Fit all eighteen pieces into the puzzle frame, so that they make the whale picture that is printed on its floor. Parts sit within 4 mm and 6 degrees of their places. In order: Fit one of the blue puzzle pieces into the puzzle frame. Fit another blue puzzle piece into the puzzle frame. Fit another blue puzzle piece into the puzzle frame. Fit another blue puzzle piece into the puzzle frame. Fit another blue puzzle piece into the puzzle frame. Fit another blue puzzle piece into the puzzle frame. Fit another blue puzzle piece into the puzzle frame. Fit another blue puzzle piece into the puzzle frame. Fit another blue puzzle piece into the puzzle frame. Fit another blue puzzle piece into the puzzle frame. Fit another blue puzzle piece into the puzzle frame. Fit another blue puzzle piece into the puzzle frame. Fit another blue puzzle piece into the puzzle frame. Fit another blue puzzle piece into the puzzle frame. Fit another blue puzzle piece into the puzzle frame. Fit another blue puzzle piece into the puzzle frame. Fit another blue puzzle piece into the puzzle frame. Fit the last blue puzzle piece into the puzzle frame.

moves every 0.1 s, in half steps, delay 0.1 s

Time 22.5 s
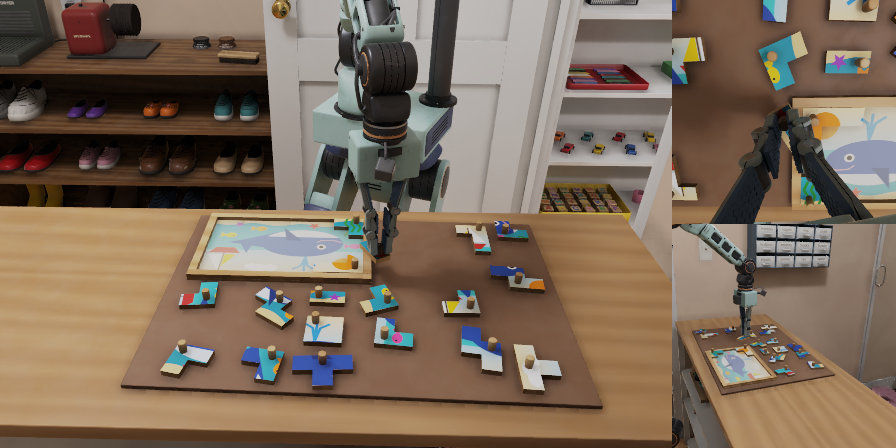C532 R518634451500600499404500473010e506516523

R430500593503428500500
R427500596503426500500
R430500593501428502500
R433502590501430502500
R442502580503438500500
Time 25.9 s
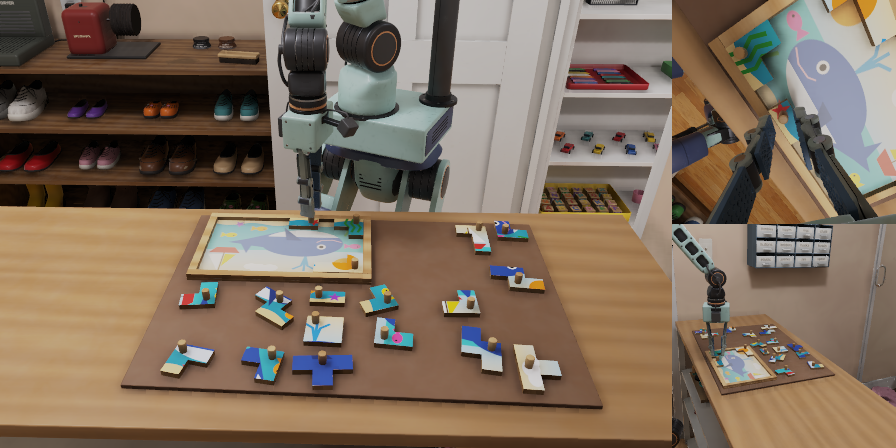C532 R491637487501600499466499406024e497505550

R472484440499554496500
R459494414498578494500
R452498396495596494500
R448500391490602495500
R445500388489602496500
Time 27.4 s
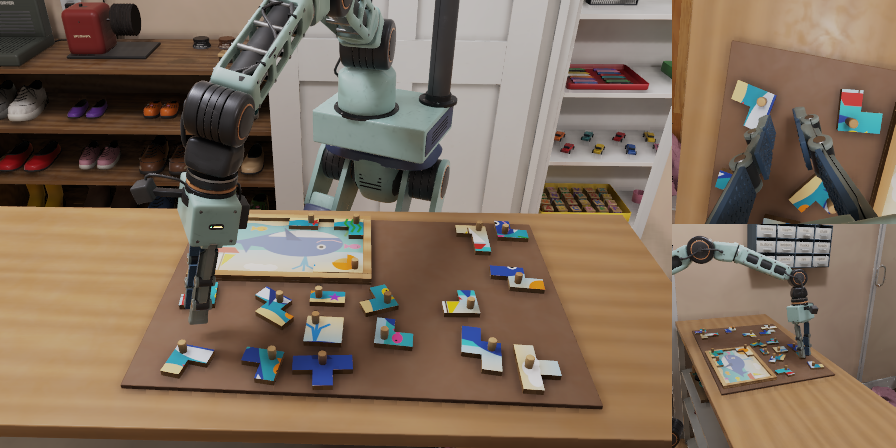C532 R453636411478597493468500595024e497545498

R481512463497532505500
R492510478497518503500
R496502490498508501500
hold
R499500498498500501500
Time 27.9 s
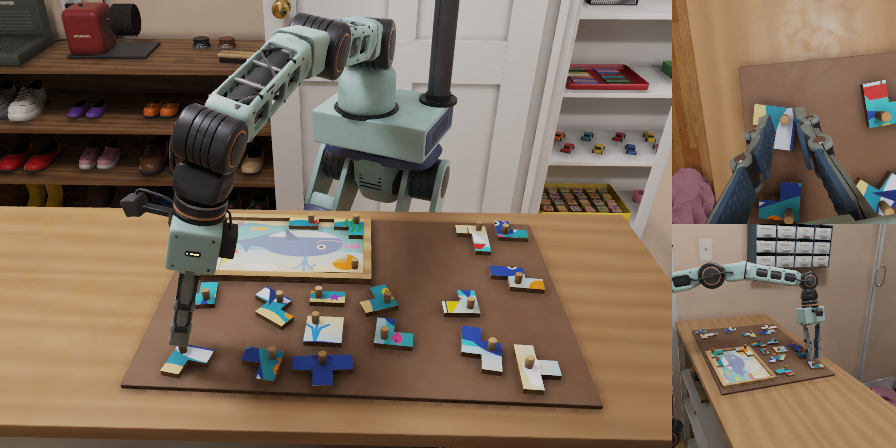C532 R449639405475597497489500599024e495567490

hold
R500500500
hold
hold
R500514500
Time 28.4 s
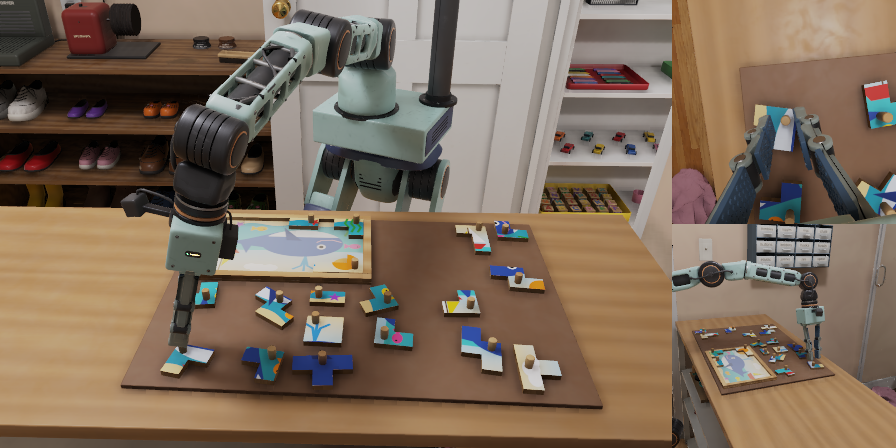C532 R449639405475597496489501599024e496566490

R500528500
R500530500
R500520500
R500510500
hold
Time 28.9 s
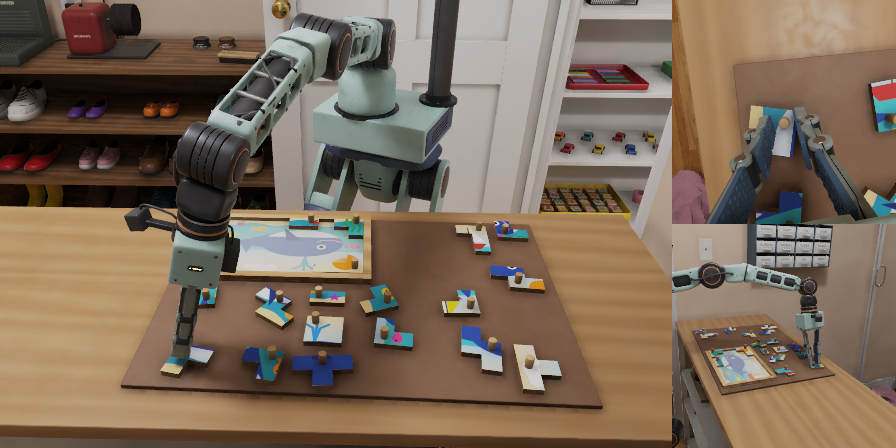C532 R449644405475597496489501599024e496567490

hold
hold
R500500500500500500476
hold
hold
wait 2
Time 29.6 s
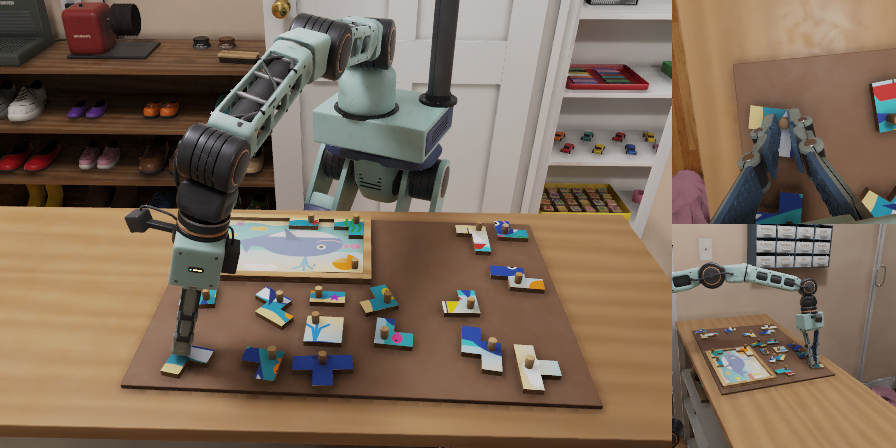C532 R449644405475597496489501599011e496567490

hold
R500492500
R500476500
R500460503500496500500
R504454507500490500500
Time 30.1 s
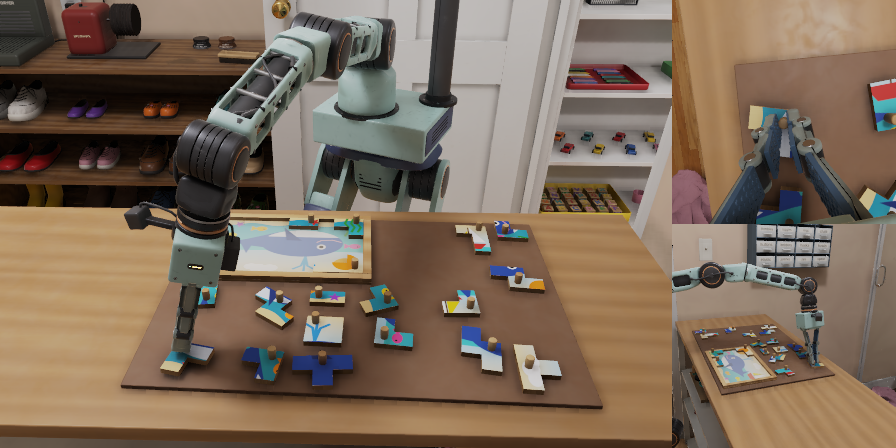C532 R449642405475597496489501599010e496567490

R510460518502480499500
R518476530502464499500
R522486537500454500500
R531490548500440500500
R540496564502420499500e486394578
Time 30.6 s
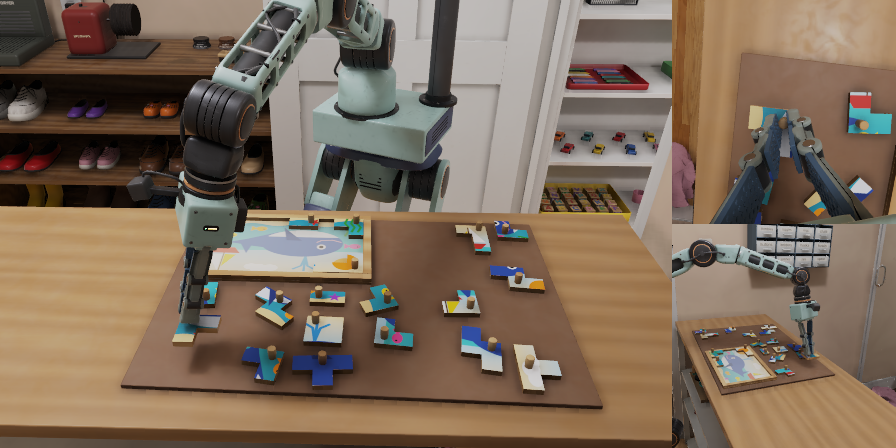C532 R452634410476597490464501593010e499546498

R546502574502408499500e470406587
R548504580502402499500
R551504580503400500500
R551504580504398499500
R550502581503398497500
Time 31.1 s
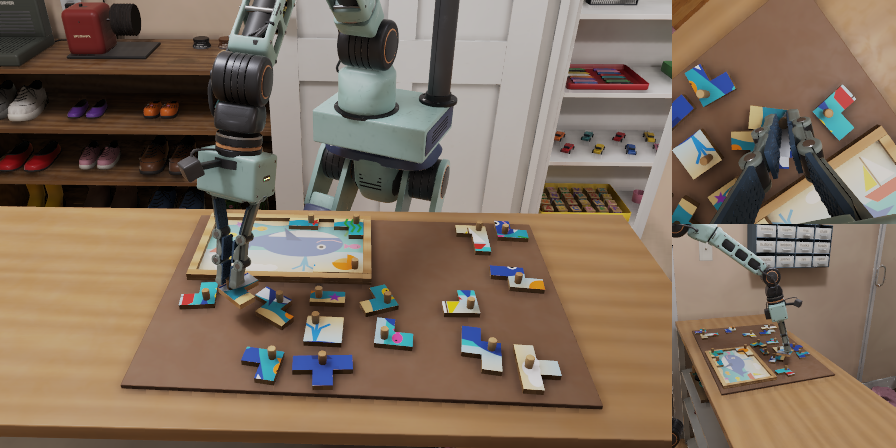C532 R465633429491596474406500534010e493522521

R550502581503400497500
R550504581503398497500
R550504581503398497500
R548502580503400497500
R550502581503400497500e456508538
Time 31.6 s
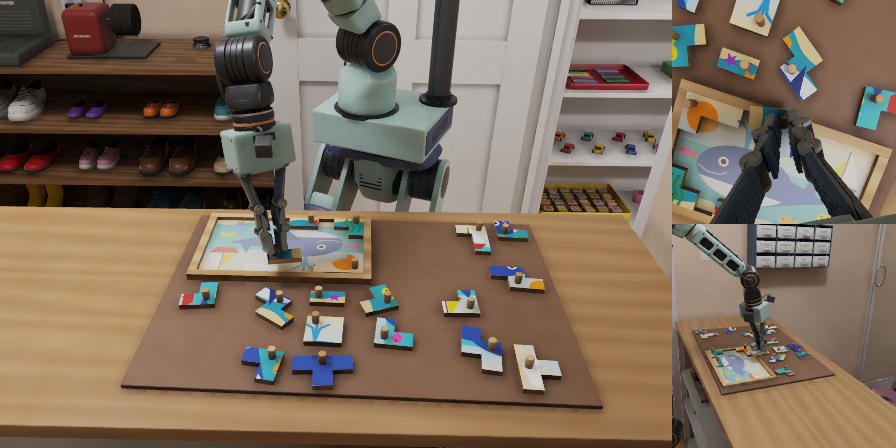C532 R479633451514596478419499442010e481516539

R548504583503398497500
R547502581503398497500
R547502578503404497500
R540502571502414499500
R529508554502436499500
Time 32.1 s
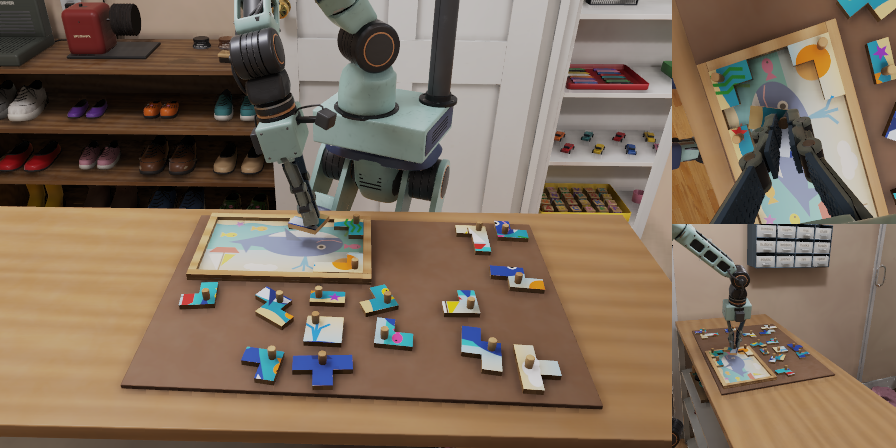C532 R494633475526597501507499400010e473517548

R516524528502464499500
R506532510502484499500
R503526503
R500514500
R500504500
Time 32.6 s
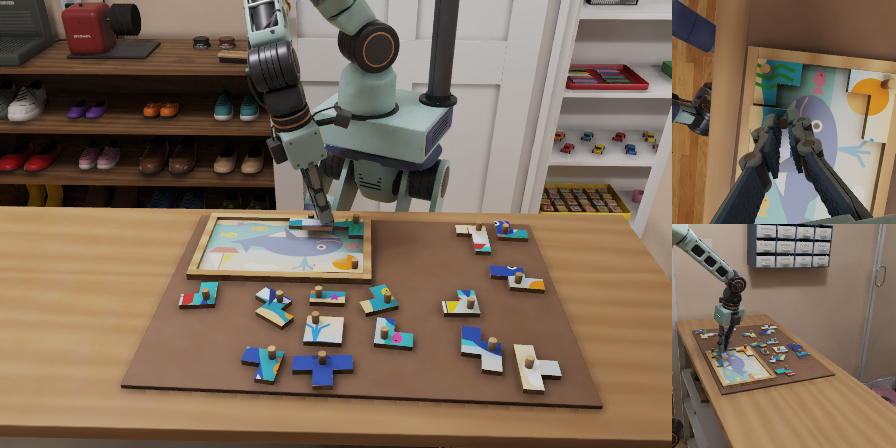C532 R497639480525596508532499405010e470520546

hold
hold
hold
R500502500
R500506500
R500510500
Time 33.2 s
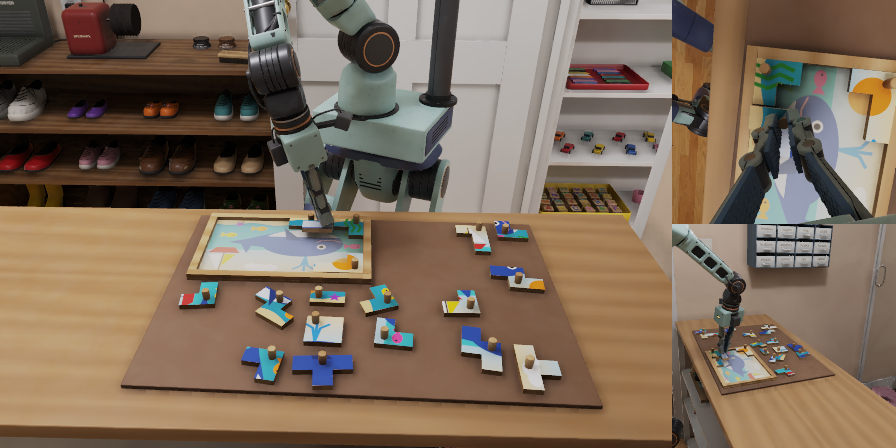C532 R497639480525596508531499405010e470520545

R500512500
R498512501
R500512503
hold
hold
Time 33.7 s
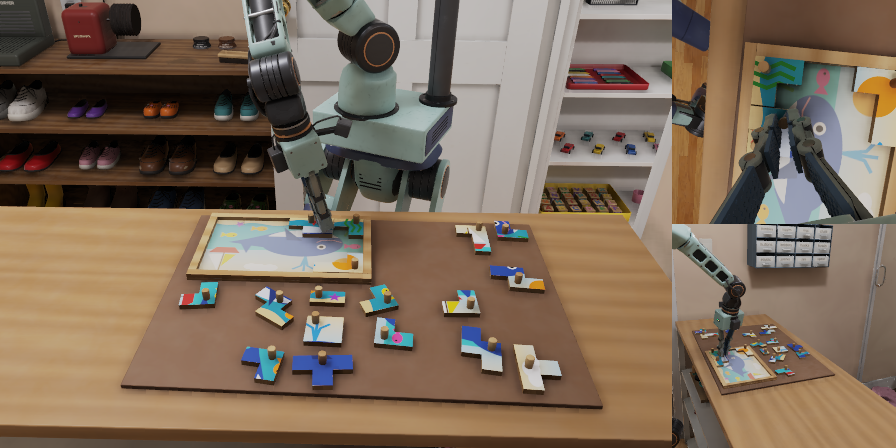C532 R497643481525596508531499405010e469521544

hold
R500500500502500499514
hold
hold
hold
hold
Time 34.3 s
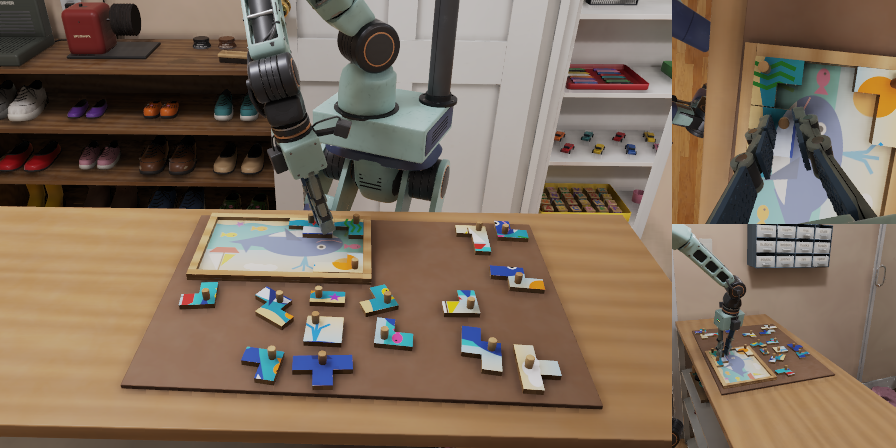C532 R497643481526596508531500405024e468522544

hold
R500490500
R500472500
R498462494500502503500
R495466485
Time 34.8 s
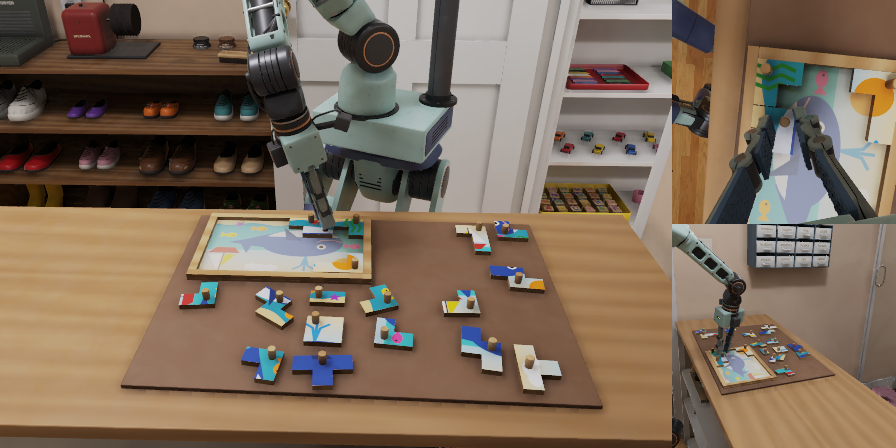C532 R497639480525596508531500405024e469520545

R490476464498504504500
R479484436497510508500
R472492413496514514500
R468498396496516517500
R465504387496516517500
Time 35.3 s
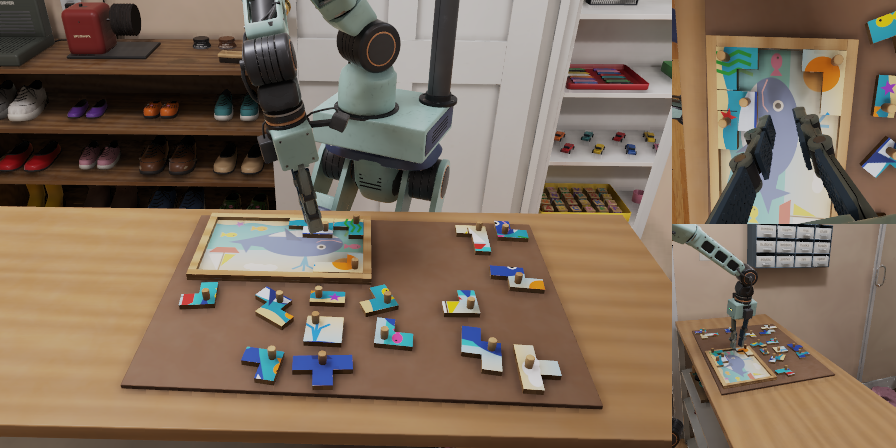C532 R491634461516599504521500402024e473522536

R463512387494516518500
R464516391494516518500
R470518402496514517500
R477518425496512514500
R484516451497508508500
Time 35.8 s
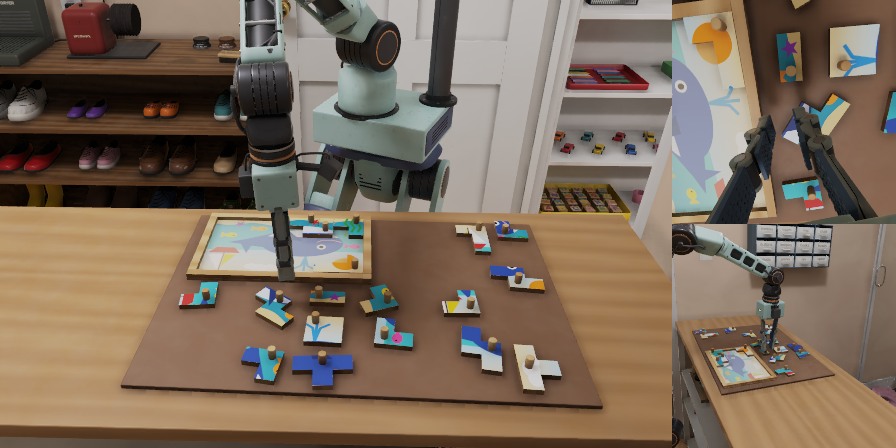C532 R482637436504600501509500400024e476533519

R489510475
R495504491
R500500497498500501500
hold
hold
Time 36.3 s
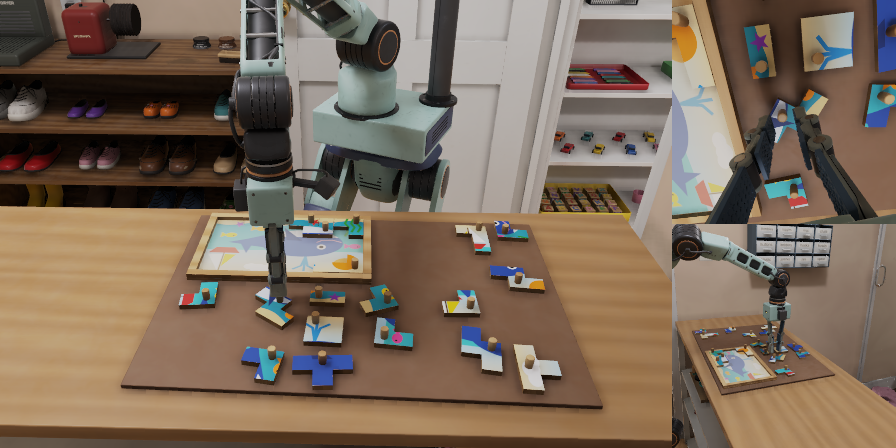C532 R481639431501600500506500400024e478537514

R500514503
R500526503
R501528502
R501522502
R500512500
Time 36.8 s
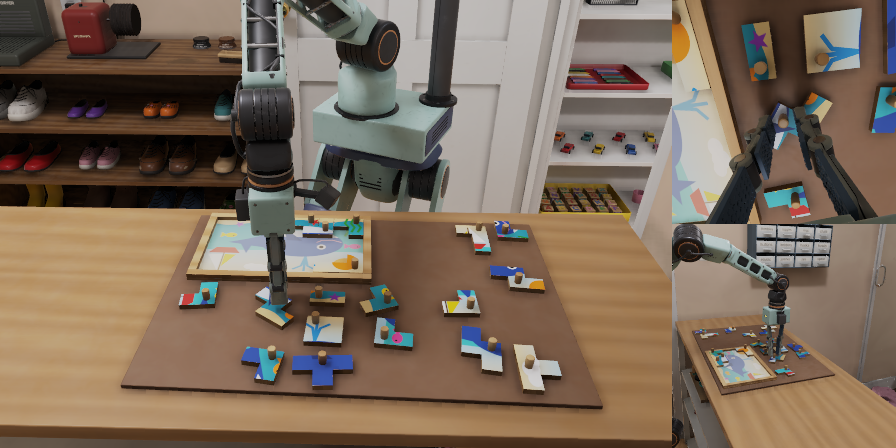C532 R481644432501600500507500400024e477538513

hold
R500500500
hold
R500500500498500501476
hold
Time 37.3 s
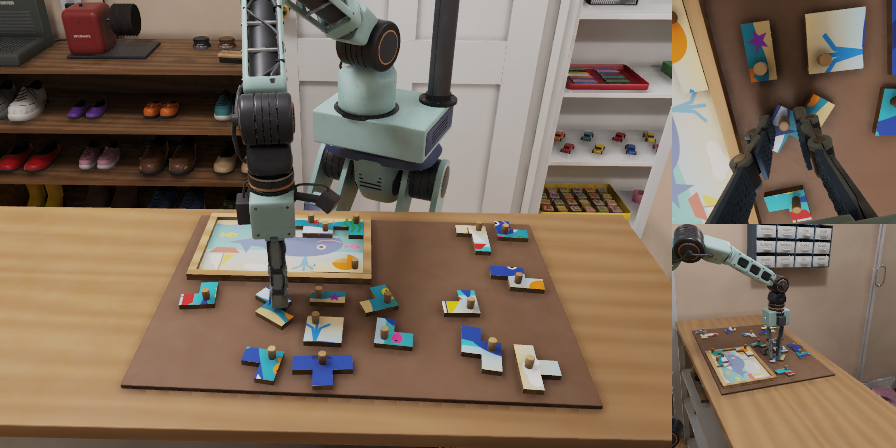C532 R481645432501600499507499400024e477539513

hold
hold
hold
hold
R500498500
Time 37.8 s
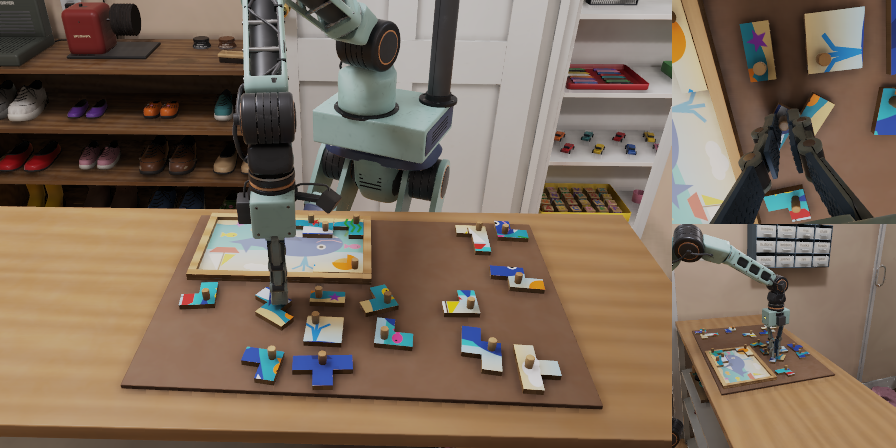C532 R481645432500600499507499400010e477538513

R500484500
R500466500500502500500
R500456506500508500500
R498456513500518500500e501478520
R498466528502540499500
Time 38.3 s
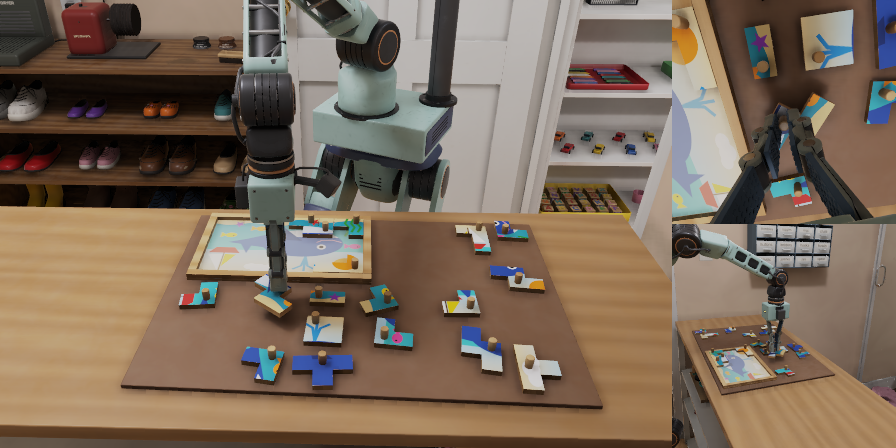C532 R481637433500600499502499400010e478535515

R496478544502564499500
R495490555500582500500
R493498565500592500500
R494500569502596499500
R492500568502598499500
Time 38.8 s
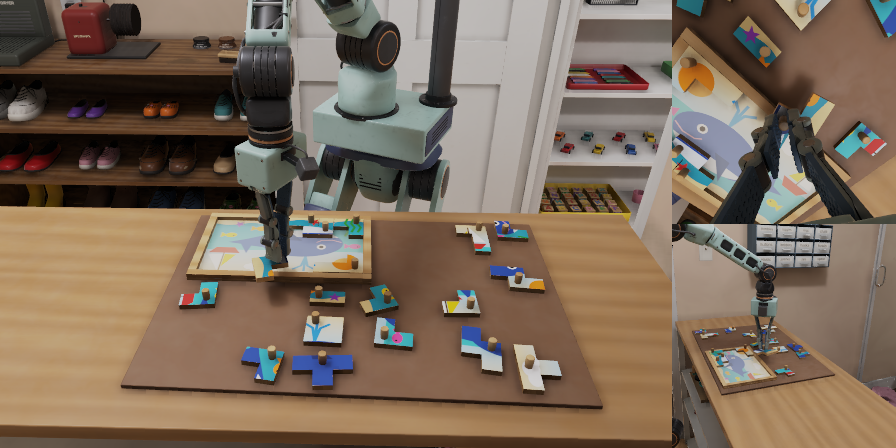C532 R479634447500600498437499422010e483524524

R494500566503598500500
R494500566503598500500
R495498565500596500500
R494500566500598500500
R494500566502598499500
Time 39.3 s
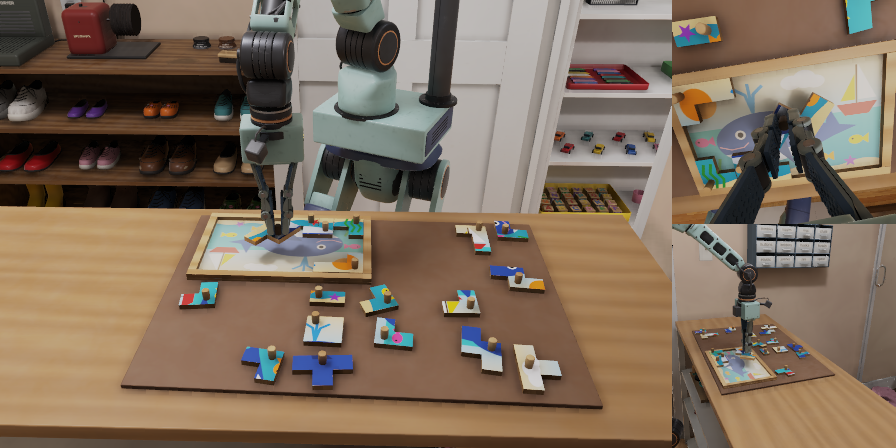C532 R478633465500600499400500503010e492513535

R494500566502596499500
R494502561500588500500
R496506551500574500500
R498520531502548499500
R499532514502522499500
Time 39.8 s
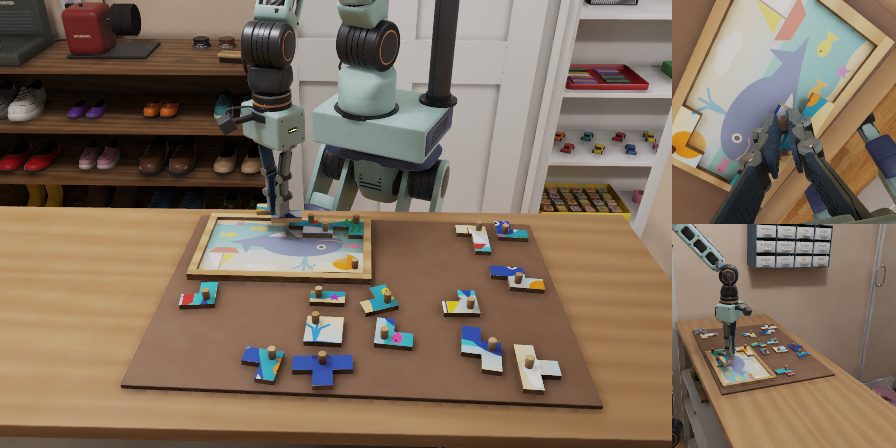C532 R477635481500600499432501574010e500507544

R500530506
R498518501
R500508500
hold
hold
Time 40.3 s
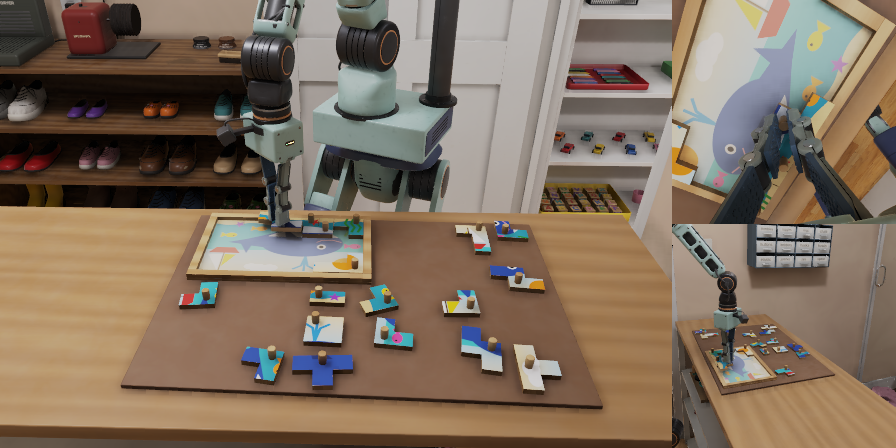C532 R477640482500600499437501577010e499508541

hold
R499502498
R500504500
R500510500
R501514502
R501512502
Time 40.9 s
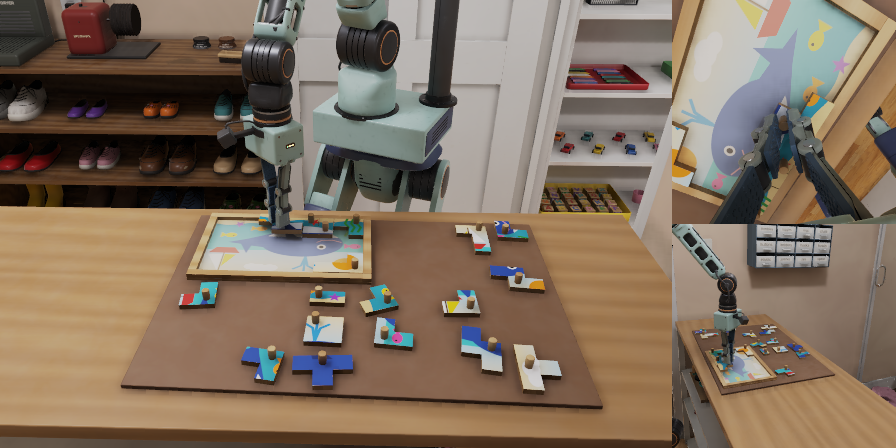C532 R477642482500600499437501577010e498509540

R501508502
R501506502
hold
hold
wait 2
R500500500500500500513
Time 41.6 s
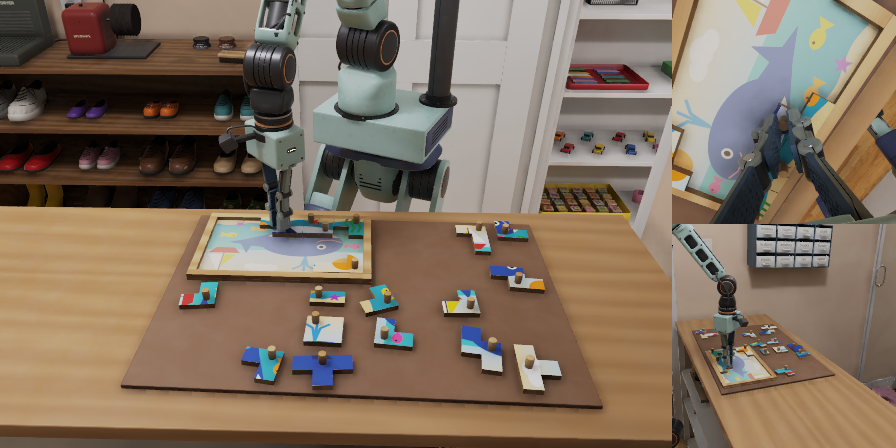C532 R477643482500600499437501577010e498509539

hold
R500500500
hold
R500490500
R500472500
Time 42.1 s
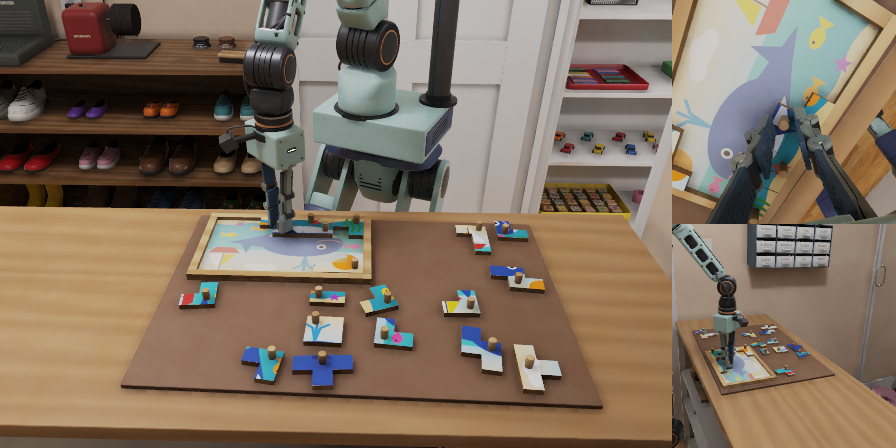C532 R477643482500600499436501577024e498509539

R502462496500502500500
R505466488500506500500
R514474464500514500500
R524484439500526500500
R536494416502536499500
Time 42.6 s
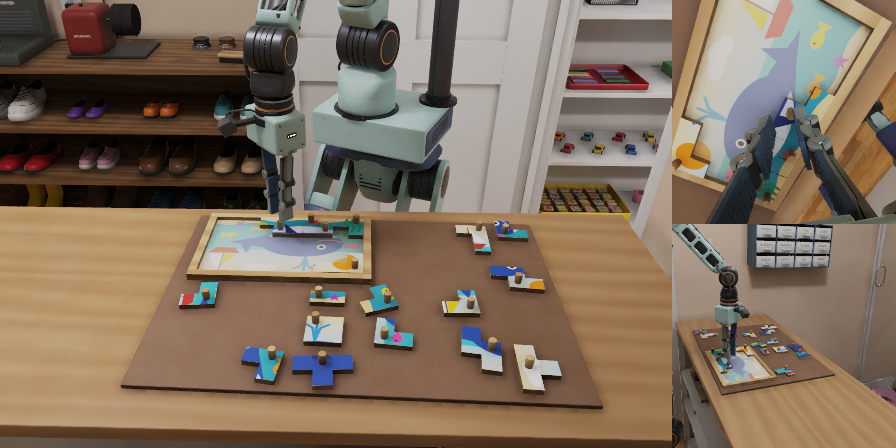C532 R478635479500600499441501581024e501507542

R541498401500542500500
R543502391500546500500e506536428
R546508391500546500500e507544425
R543514397500544500500
R538516406497540500500
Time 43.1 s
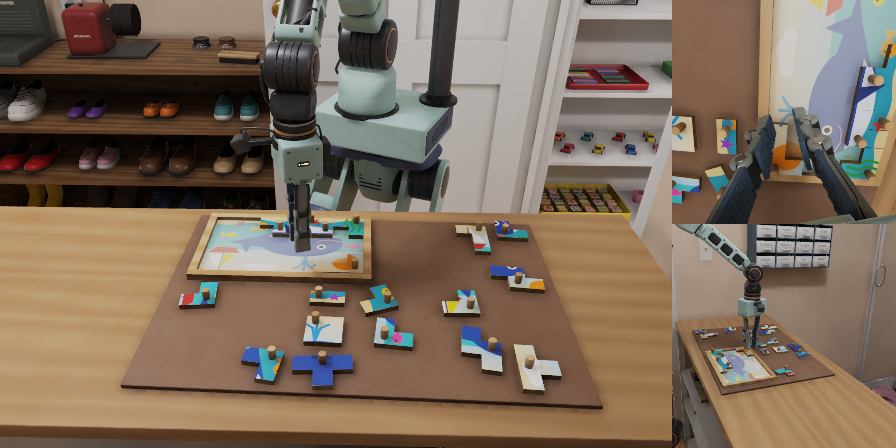C532 R490636449500600501481499598024e503519519

R528516428497532500500
R517514456497520500500
R509510479497508500500
hold
R500500500
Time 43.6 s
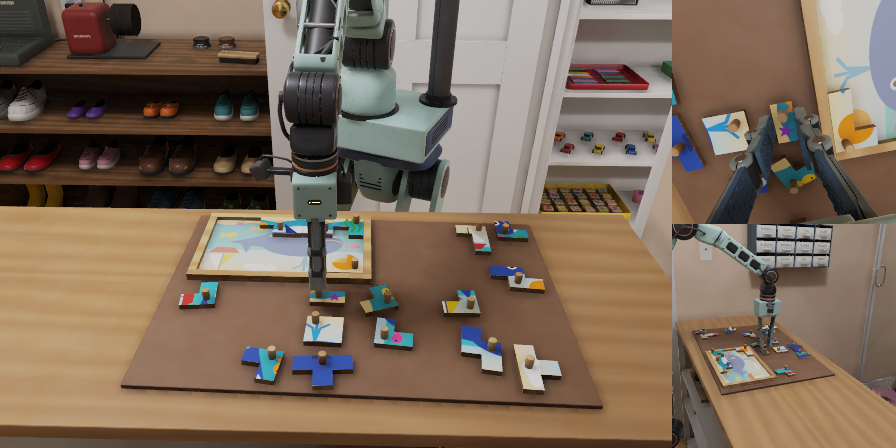C532 R496639435501600500501500600024e506526511

R500500500
R500500500500500500500
hold
R500508500
R500520500
R500528500
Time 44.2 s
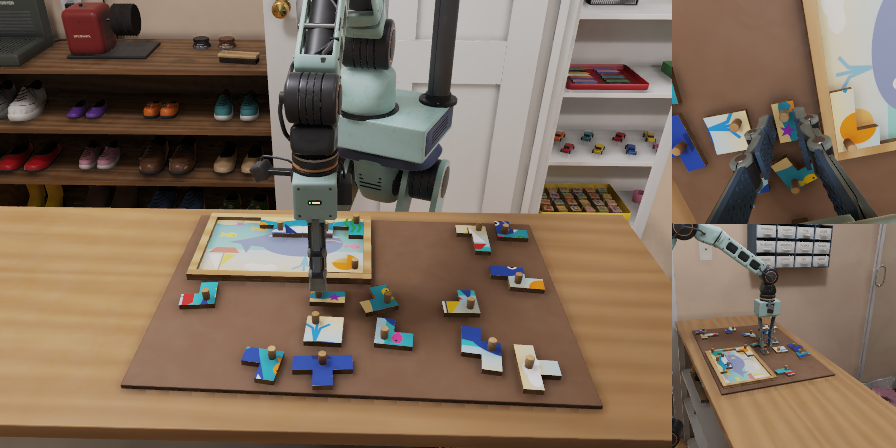C532 R496640435501600500501500600024e506526511

R500524500
R500516500
hold
hold
hold
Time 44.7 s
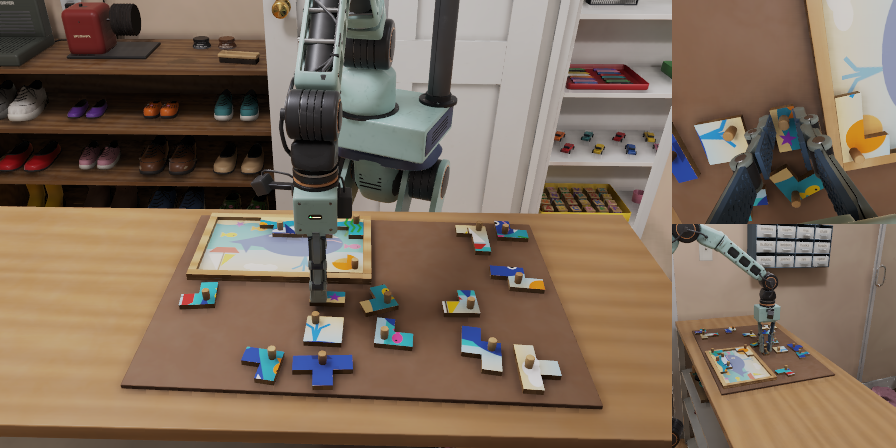C532 R496645435501600500501500600024e505528509

R500500500500500500476
hold
hold
hold
hold
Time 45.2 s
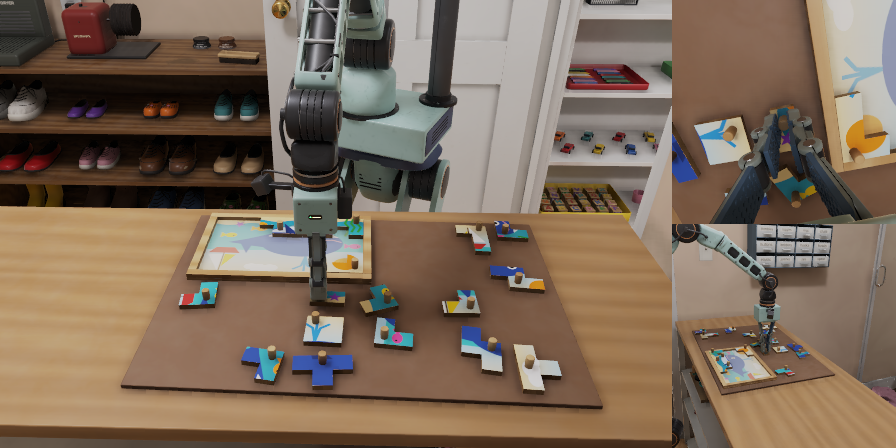C532 R496645435501600500501500600010e505528509

hold
R500490500
R500474500
R498462501500498500500
R495454507500490500500
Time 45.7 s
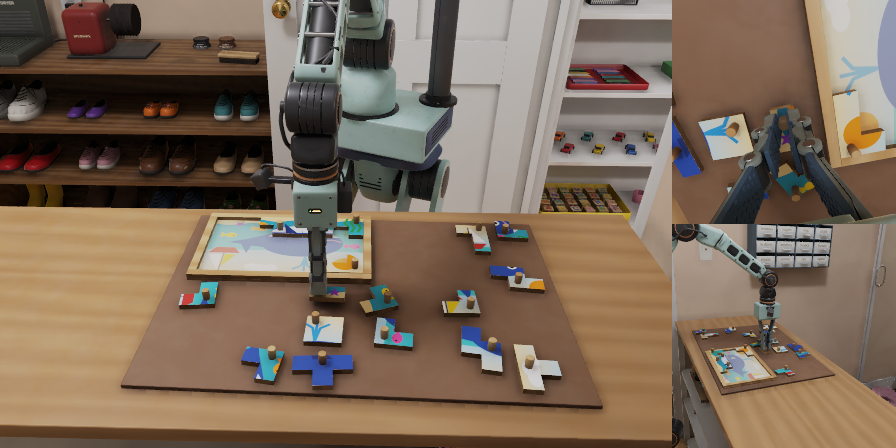C532 R496640435500600500500500600010e506526511

R490460516500472500500
R482472531500450500500
R473486542501430502500
R468496552503414500500
R465500557503406500500
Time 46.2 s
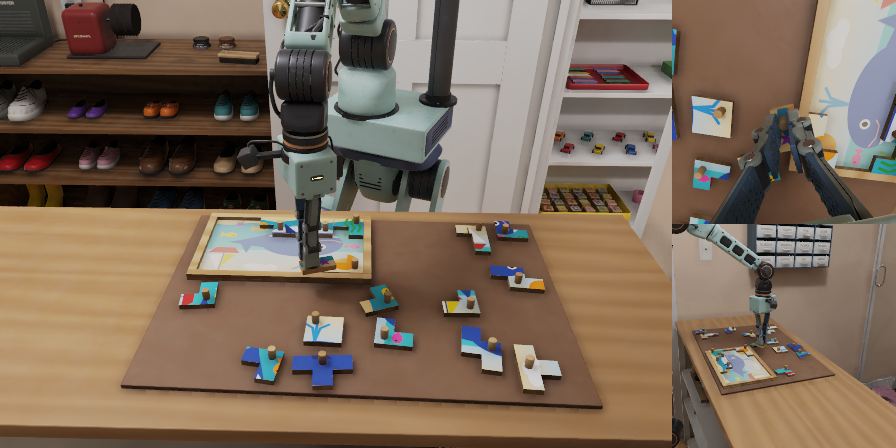C532 R491633442500600499458500591010e503521518

R465500557502406499500
R466500556502406499500
R466500556503404500500
R465500557501404502500e467484544
R466500556500406500500
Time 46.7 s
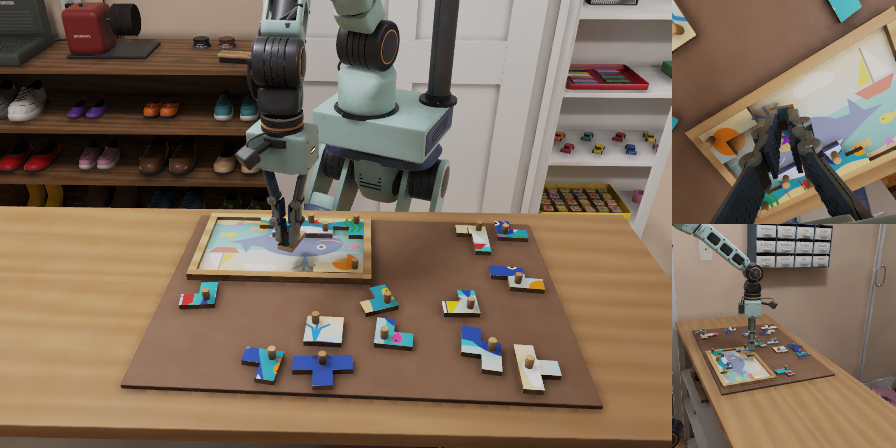C532 R482633458500600500403500523010e494515529

R465500554502406499500
R466500556503404500500
R465500557503404500500
R466500556500406500500
R466502556502406499500
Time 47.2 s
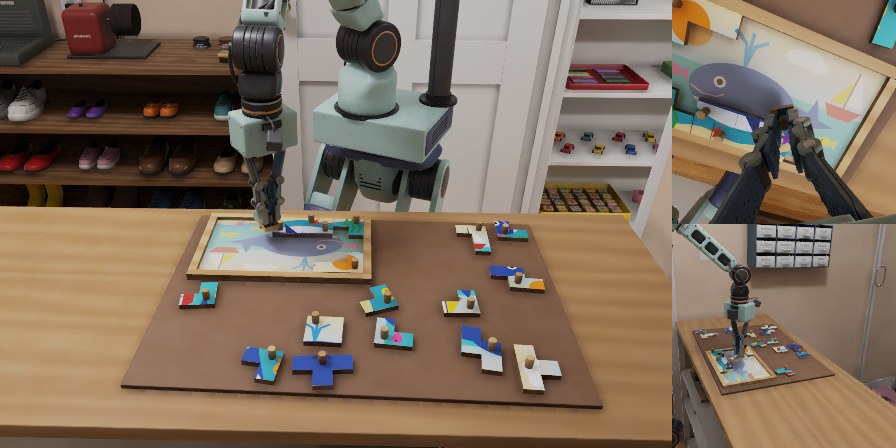C532 R472633474499600500421499438010e487511542

R466500556502406499500
R468502552502410499500e477496547
R470504548500420500500e479498542
R478512535500440500500e480502528
R490526519500466500500
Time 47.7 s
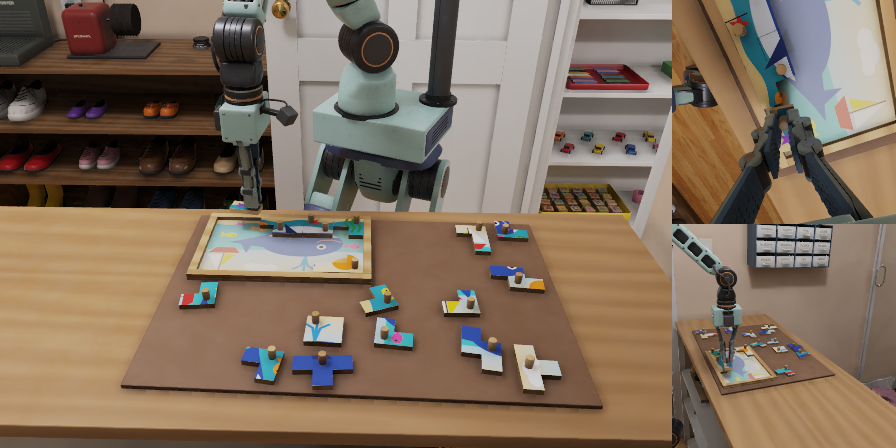C532 R464634488500600499490499400010e482510555

R495532507501486502500
R498524501
R501514502
hold
hold
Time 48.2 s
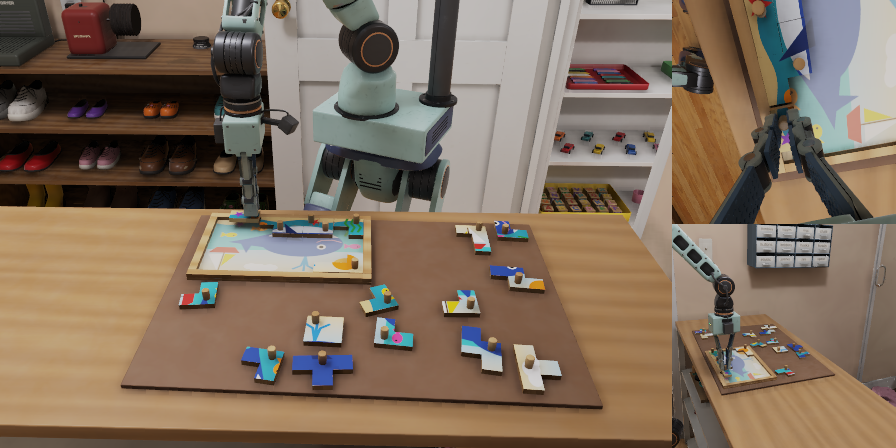C532 R463640489500600499501499400010e478512554

hold
R499502498
R499504498
R500508500
R501512502
R501514502
R501512502
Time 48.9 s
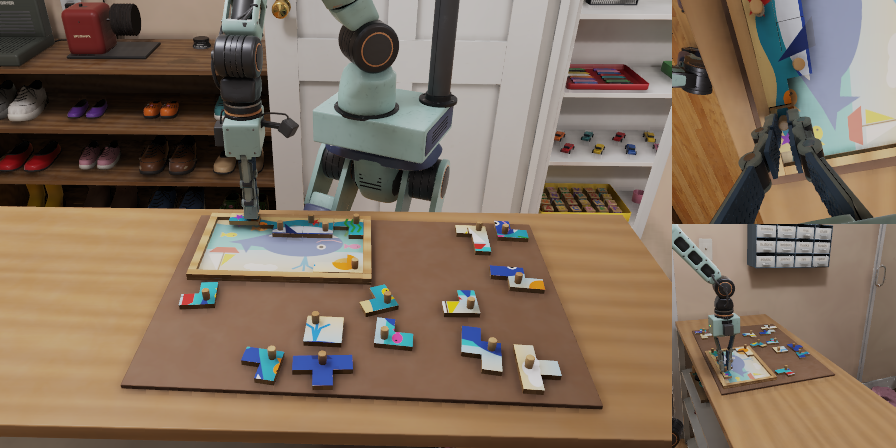C532 R463642489500600499500499400010e477512553

R501506502
hold
hold
R500500500499500498514
hold
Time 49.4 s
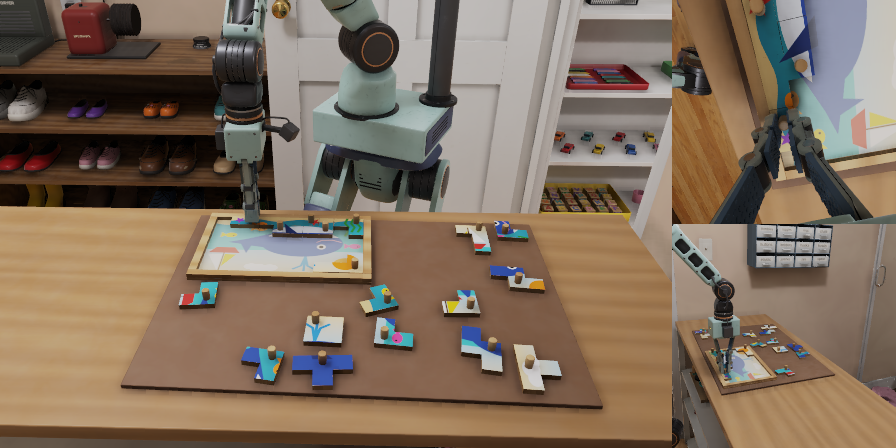C532 R464643489500600499501499400010e477513553

hold
hold
R500490500
R500472500
R505464496
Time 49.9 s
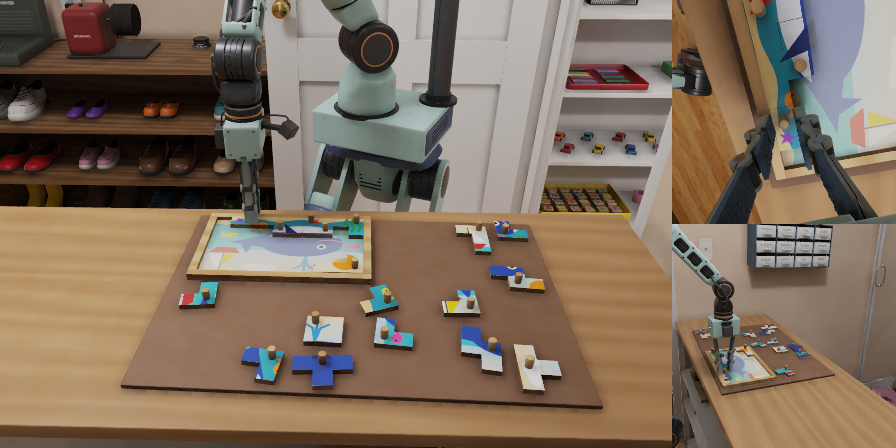C532 R464641489500600499501499400024e478512554

R514466488
R530474471
R550484451
R568492432
R582496421
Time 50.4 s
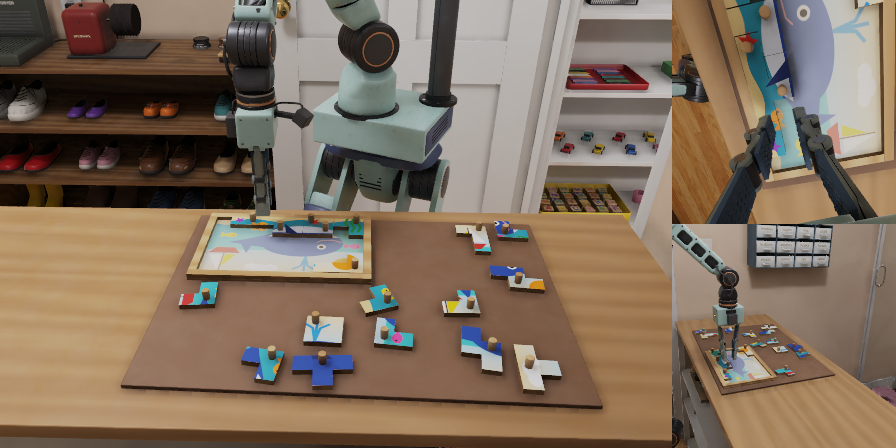C532 R472635481500600499501499400024e481510553

R591500413
R591500413
R590500411
R591500410
R593504411
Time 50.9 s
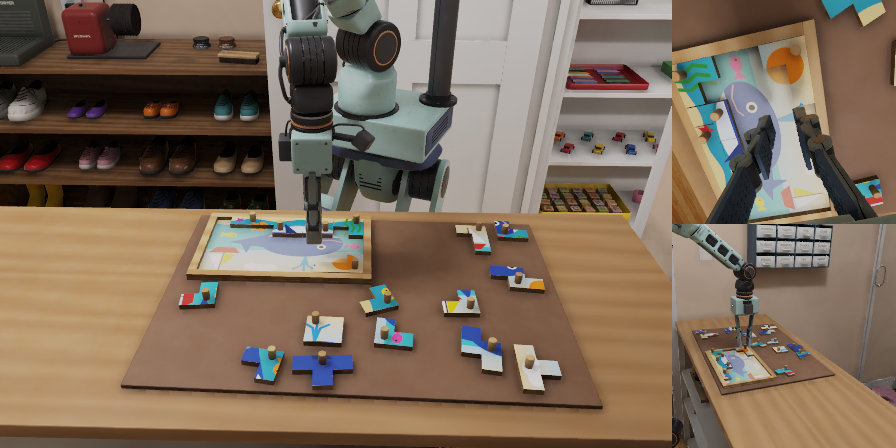C532 R496634457500600500501500400024e485517534

R591508413
R585512418
R576516426
R561516442
R538512464
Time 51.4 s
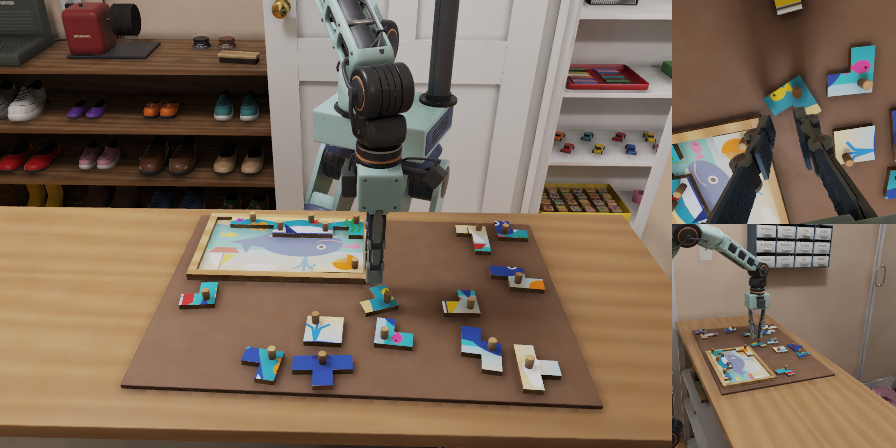C532 R519637435500600500501500400024e493529512

R518508481499500498500
R506504492
hold
hold
hold
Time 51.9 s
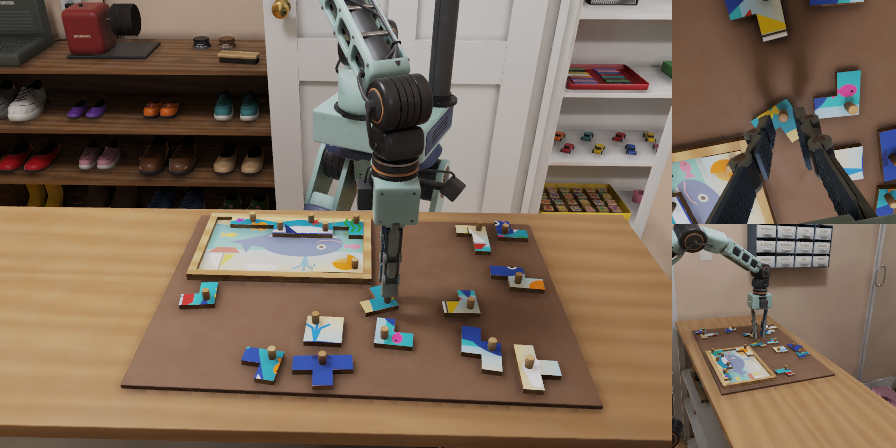C532 R523639431501600500501500400024e496533507

hold
R500514500
R500526500
R500528500
R500520500
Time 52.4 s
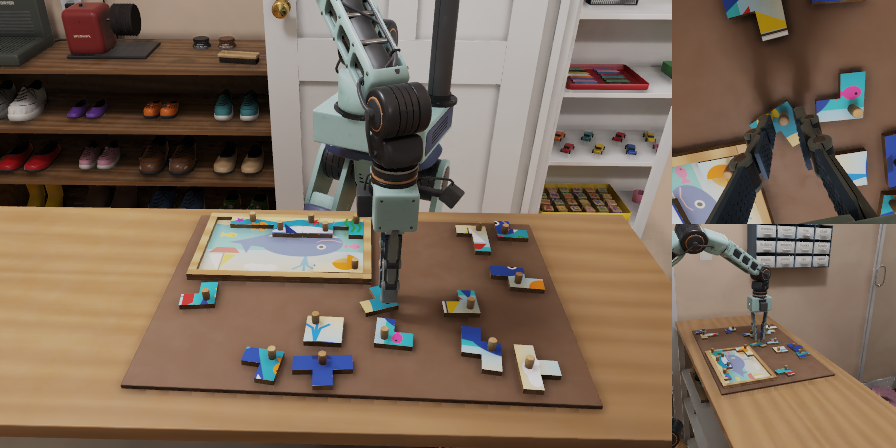C532 R523643431501600500501500400024e496534507

R500512500
hold
hold
hold
R498500501500500500476
hold
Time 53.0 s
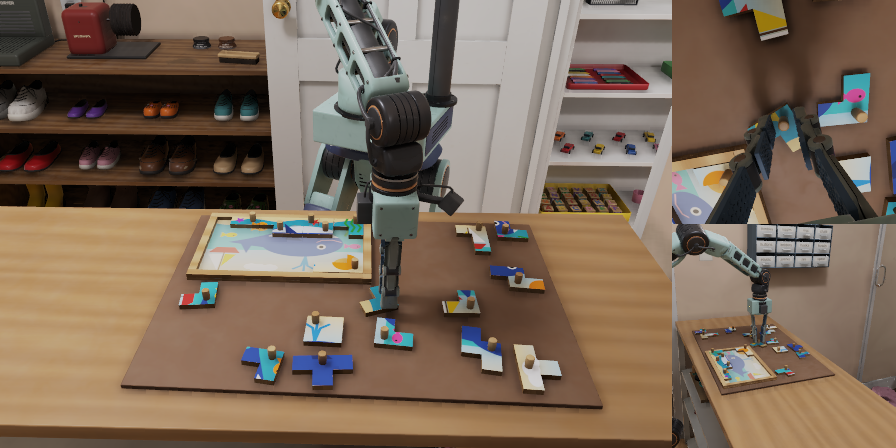C532 R523645431501600499501499400024e496535506

hold
hold
hold
hold
R500490500
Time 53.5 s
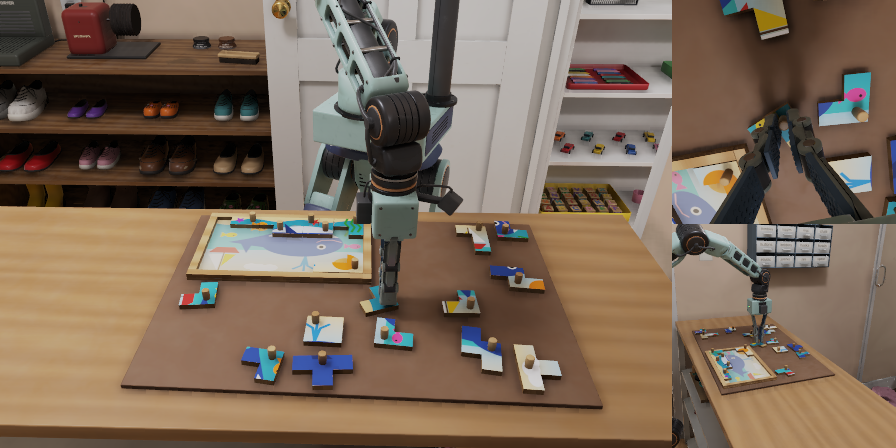C532 R523645431501600499501499400010e496535506

R500474500e495494507
R498462501500504500500
R493454504500508500500
R473460518500520500500
R446472536500538500500
